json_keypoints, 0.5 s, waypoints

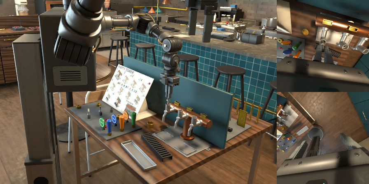R 435 -340 690, 0 0 -100, 0 -100 0, 110. L 528 270 249, 0 0 -100, 47 -88 0, 9. Base. Camera 140 -1113 817, 14 92 -36, 99 -15 2
{"right": {"points": [435.5, -340.5, 810.3, 435.4, -275.4, 690.4, 435.5, -405.4, 690.3]}, "left": {"points": [527.3, 269.9, 369.1, 534.4, 257.3, 249.1, 520.9, 282.6, 249.0]}, "base": [0.0, 0.0, 0.000]}

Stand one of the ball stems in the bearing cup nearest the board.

{"right": {"points": [435.6, -340.1, 810.4, 435.6, -275.0, 690.4, 435.6, -405.0, 690.4]}, "left": {"points": [528.1, 270.9, 343.6, 535.0, 259.0, 223.6, 522.2, 283.0, 223.6]}, "base": [-0.1, 0.0, 0.000]}
